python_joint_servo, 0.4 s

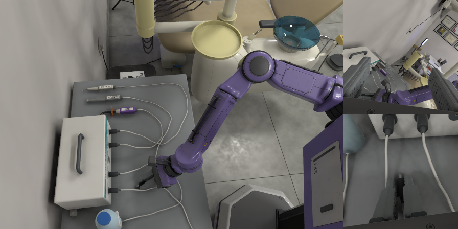R joints 101 12 56 87 36 38 73, 626 52 21, 65 37 -67, 49 -87 0, 15. L joints 147 96 60 123 125 40 -15, 487 250 410, 65 -76 -7, -66 -61 44, 94. Torso joints 711. Camera 501 264 931, 9 -48 -87, -97 -22 2
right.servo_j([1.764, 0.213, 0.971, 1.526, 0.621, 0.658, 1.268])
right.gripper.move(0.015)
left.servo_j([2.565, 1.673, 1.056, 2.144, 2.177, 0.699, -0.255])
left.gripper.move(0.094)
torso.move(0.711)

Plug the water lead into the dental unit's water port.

right.servo_j([1.872, 0.279, 0.968, 1.586, 0.740, 0.678, 1.200])
right.gripper.move(0.000)
left.servo_j([2.565, 1.673, 1.055, 2.143, 2.178, 0.699, -0.256])
